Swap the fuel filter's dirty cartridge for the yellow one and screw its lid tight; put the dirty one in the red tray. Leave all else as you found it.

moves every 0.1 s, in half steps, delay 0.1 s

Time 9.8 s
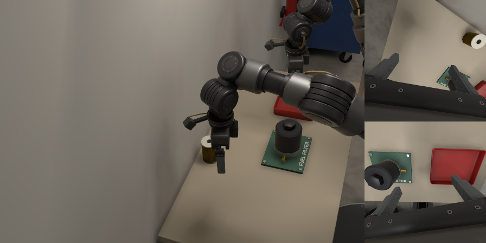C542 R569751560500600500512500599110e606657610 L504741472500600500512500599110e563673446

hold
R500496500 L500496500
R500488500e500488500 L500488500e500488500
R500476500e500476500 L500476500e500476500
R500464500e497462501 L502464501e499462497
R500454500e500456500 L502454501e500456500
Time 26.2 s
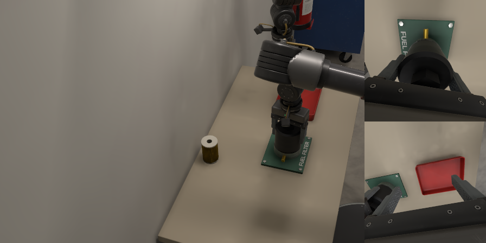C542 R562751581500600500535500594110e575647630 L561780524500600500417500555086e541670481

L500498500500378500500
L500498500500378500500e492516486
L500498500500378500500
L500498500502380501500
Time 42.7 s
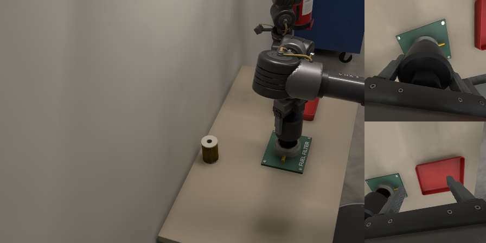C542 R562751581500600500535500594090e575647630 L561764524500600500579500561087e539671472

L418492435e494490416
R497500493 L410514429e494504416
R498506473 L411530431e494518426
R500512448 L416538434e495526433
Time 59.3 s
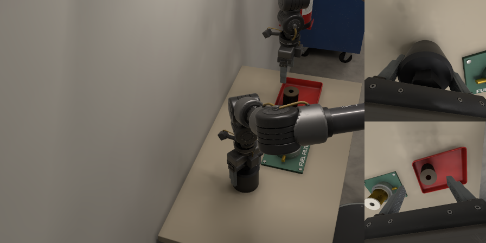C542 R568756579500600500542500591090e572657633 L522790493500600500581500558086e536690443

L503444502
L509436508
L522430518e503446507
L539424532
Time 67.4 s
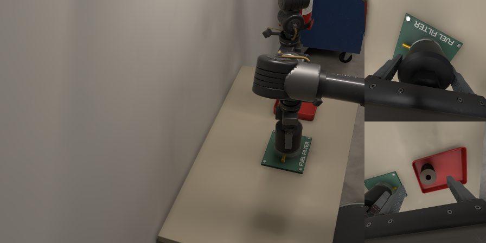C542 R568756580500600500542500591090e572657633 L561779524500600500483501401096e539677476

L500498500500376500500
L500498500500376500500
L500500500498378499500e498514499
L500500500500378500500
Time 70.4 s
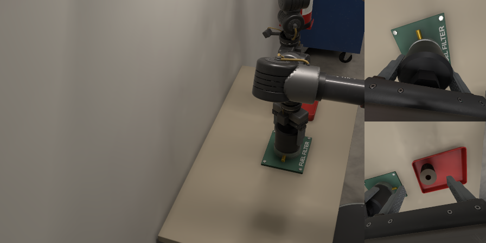C542 R568756580500600500542500591090e572657633 L561779524500600500563500423087e539679476

L500500500500622500500
L500500500500620500500
L500500500500620500500e505480510
L500500500500620500500
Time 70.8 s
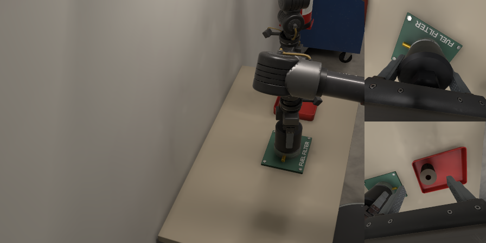C542 R568756579500600500542500591090e572657633 L561779524500600500479500402087e539676477

L500500500500622500500
L500500500500620500500e507480511
L499500502500618500500
L499500502500620500500
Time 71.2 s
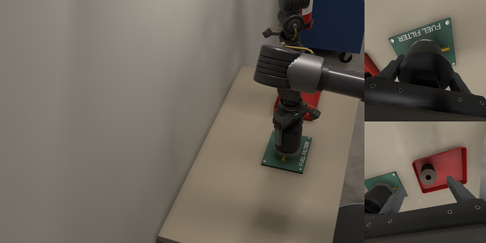C542 R568756579500600500542500591090e572657633 L561779524500600500415500447087e541672480

L499500502500620500500
L500500500500622500500e509480515
L500500500500620500500
L502500501500620500500
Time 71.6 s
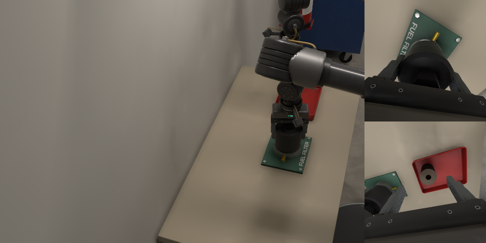C542 R568756579500600500542500591090e572657633 L561779524500600500403500523087e542669482

L502500501500620500500
L502500501500620500500e498502496
L502500501500612500500
L502500501500576500500
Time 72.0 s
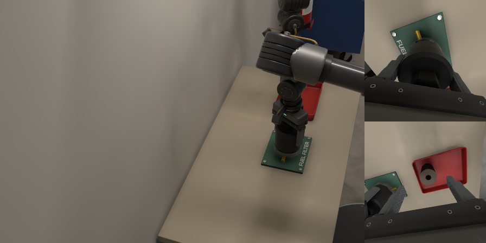C542 R568756579500600500542500591090e572657633 L561779524500600500448500585087e543666483

hold
hold
hold
L502498501500500500510
hold
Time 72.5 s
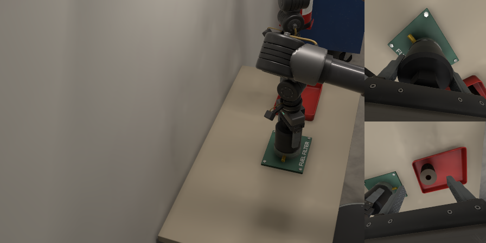C542 R568756579500600500542500591090e572657633 L561779524500600500470500595087e543667483

hold
hold
L498500499500492500500
L498500499500454500500
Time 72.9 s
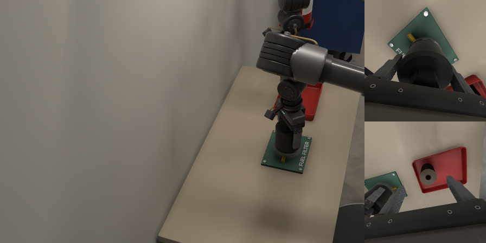C542 R568756580500600500542500591090e572657633 L561779524500600500470500595097e543667483

L501500498500412500500
L501500498500384500500
L500500500500378500500e494516491
L500500500500376500500
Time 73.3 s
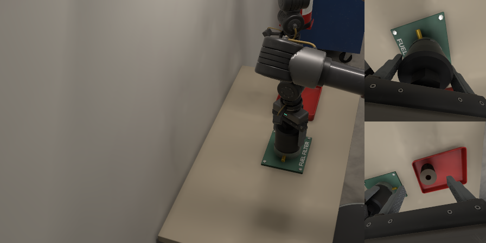C542 R568756580500600500542500591090e572657633 L561779524500600500430500572097e542669482

L500500500500376500500
L500500500500376500500
L500500500500376500500e495516490
L500500500500376500500
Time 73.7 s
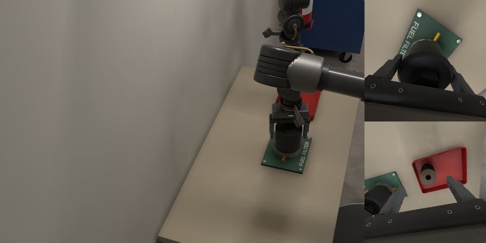C542 R568756580500600500542500591090e572657633 L561779524500600500400500508097e540673479

L500500500500376500500
L500500500499376502500
L500500500499376502500
L500500500499376502500e496514495
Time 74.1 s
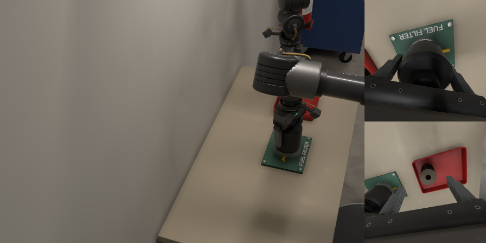C542 R568756580500600500542500591090e572657633 L561779524501600500426501433097e539676477

L500500500500376500500
L500500500500376500500
L500500500500374500500e497518493
L502500501500376500500
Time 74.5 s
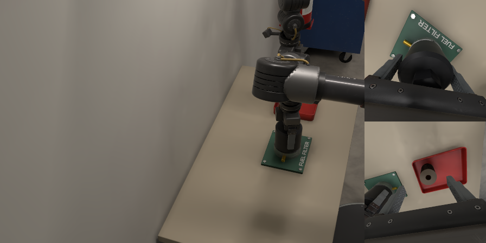C542 R568756580500600500542500591090e572657633 L561779524500600500508500400097e539680476

L501500498500376500500
L500500500500376500500
L501500498500378500500e499512497
L500500500500376500500
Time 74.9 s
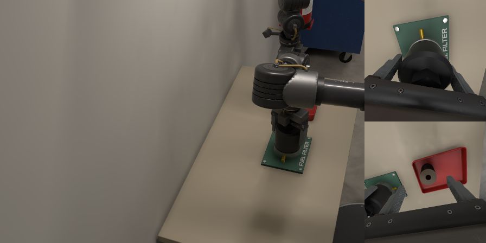C542 R568756580500600500542500591090e572657633 L561779524500600500578500438097e538683474

L500500500500384500500e503490507
L500500500500420500500
hold
L503500499500492500500
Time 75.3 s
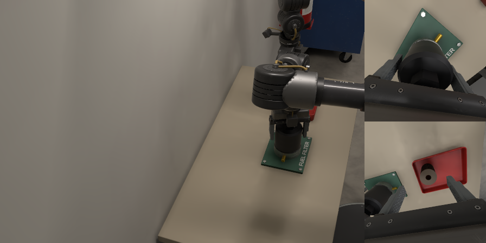C542 R568756579500600500542500591090e572657633 L561779524500600500600500505097e538683475

hold
hold
hold
L500498500500502500460
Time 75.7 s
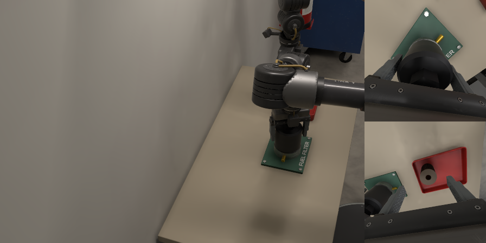C542 R568756579500600500542500591090e572657633 L561779524500600500600500509097e538683475

L500498500500500500460
L500500500500500500460
L500500500500500500490
L500500500500524500490e503490507
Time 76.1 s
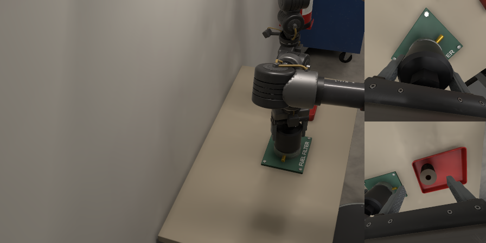C542 R568756580500600500542500591090e572657633 L561779524500600500600500509087e538683475

L500500500500566500490
L500500500500602500500
L500500500500618500500
L500500500500622500500e505482510
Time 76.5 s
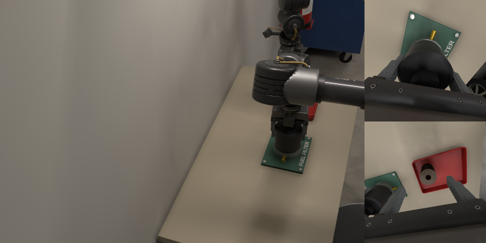C542 R568756580500600500542500591090e572657633 L561779524500600500593500464087e538681475

L500500500500620500500
L500500500500618500500
L500500500500620500500e505482510
L500500500500622500500
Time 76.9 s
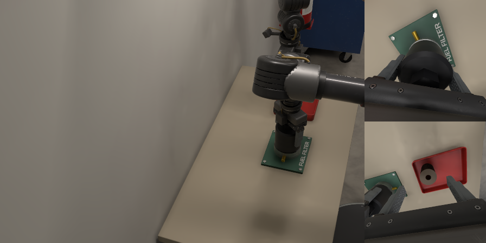C542 R568756579500600500542500591090e572657633 L561779524500600500549500413087e539678477

L500500500500622500500
L500500500500620500500
L500500500500618500500e507480511
L500500500500620500500
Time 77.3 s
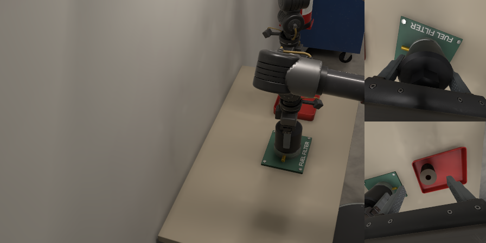C542 R568756580500600500542500591090e572657633 L561779524500600500472500404087e540675478

L500500500500620500500
L500500500500622500500
L500500500500618500500e510480518
L500500500500622500500
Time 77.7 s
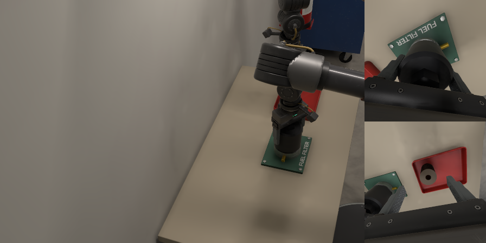C542 R568756580500600500542500591090e572657633 L561779524500600500408500462087e541671480

L500500500500620500500
L500500500500620500500
L500500500500620500500
L500500500500620500500e500500500
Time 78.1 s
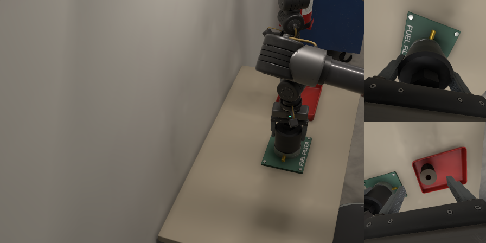C542 R568756580500600500542500591090e572657633 L561780524500600500408500539087e542668483

L500500500500620500500
L500500500500620500500
L500500500500620500500
L500500500500596500500
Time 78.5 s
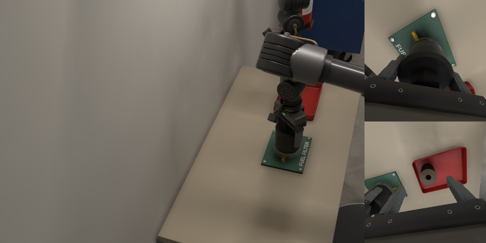C542 R568756579500600500542500591090e572657633 L561780524500600500463500593087e543667484

L500500500500554500500
hold
hold
hold
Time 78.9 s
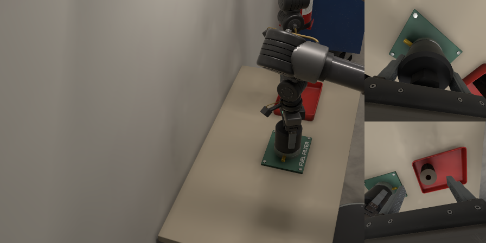C542 R568756579500600500542500591090e572657633 L561780524500600500496500600087e544666485

L500500500500500500510
hold
hold
hold
L500500500500476500500
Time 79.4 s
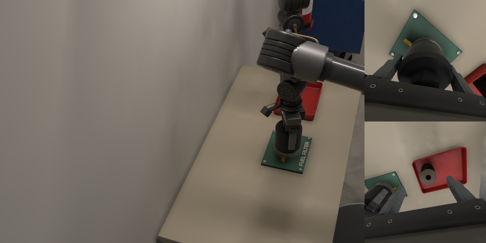C542 R568756580500600500542500591090e572657633 L561780524500600500496500600097e544666485

L500500500500432500500
L500500500500394500500e494512491
L500500500500378500500
L500500500500376500500
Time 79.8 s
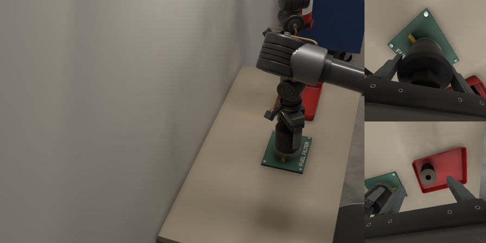C542 R568756580500600500542500591090e572657633 L561780524500600500461500592097e543667483

L500500500500378500500
L500500500500376500500e493516489
L501500498500376500500
L500500500500376500500
